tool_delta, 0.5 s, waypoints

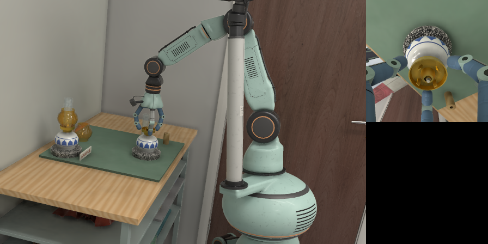R -74 515 1551, 0 100 0, -19 0 98, 64, tips 0 -40 147, 35 20 147, -35 21 147. Base. Camera 640, 4 29 96, 99 -12 0

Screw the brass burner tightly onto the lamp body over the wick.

R498501500501500382501i501500500m500500500 B500500500
